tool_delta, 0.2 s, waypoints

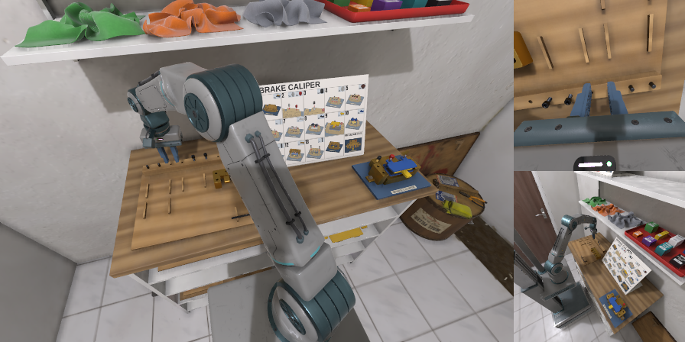R -293 521 517, 0 100 0, -99 0 -15, 24. Base. Head -15 49. Camera 611, 0 75 66, 100 0 0

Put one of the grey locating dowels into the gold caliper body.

R481588510500500498500 B500500500 E501500
